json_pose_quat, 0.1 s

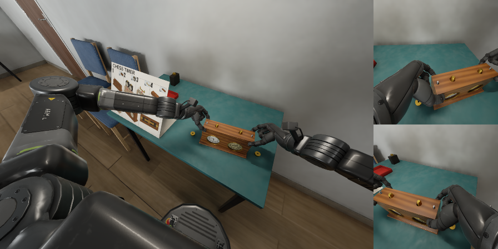R 481 -95 899, -1 61 -79, 100 0 0, 34, tips 15 13 124, 15 80 126, 6 44 66, -10 40 59, -21 40 53. L 479 106 900, 0 -62 -79, -100 -1 1, 34, tips 15 -13 124, 15 -80 125, 6 -43 66, -10 -40 58, -21 -40 53. Base. Camera 101 31 1345, 59 27 -76, 39 -92 -3
{"right": {"position": [0.481, -0.095, 0.899], "rotation": [0.231, -0.669, -0.669, -0.227], "gripper": 0.034, "thumb": [0.015, 0.013, 0.124], "index": [0.015, 0.080, 0.126], "middle": [0.006, 0.044, 0.066], "ring": [-0.010, 0.040, 0.059], "little": [-0.021, 0.040, 0.053]}, "left": {"position": [0.479, 0.106, 0.900], "rotation": [0.232, 0.671, -0.666, 0.230], "gripper": 0.034, "thumb": [0.015, -0.013, 0.124], "index": [0.015, -0.080, 0.125], "middle": [0.006, -0.043, 0.066], "ring": [-0.010, -0.040, 0.058], "little": [-0.021, -0.040, 0.053]}, "base": [0.000, 0.000, 0.000]}

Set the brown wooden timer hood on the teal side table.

{"right": {"position": [0.481, -0.096, 0.918], "rotation": [0.231, -0.668, -0.670, -0.227], "gripper": 0.019, "thumb": [0.015, 0.025, 0.123], "index": [0.016, 0.067, 0.124], "middle": [0.006, 0.044, 0.063], "ring": [-0.010, 0.041, 0.058], "little": [-0.021, 0.041, 0.051]}, "left": {"position": [0.479, 0.106, 0.918], "gripper": 0.019, "thumb": [0.015, -0.024, 0.123], "index": [0.016, -0.067, 0.124], "middle": [0.006, -0.044, 0.064], "ring": [-0.010, -0.041, 0.057], "little": [-0.021, -0.041, 0.051]}}
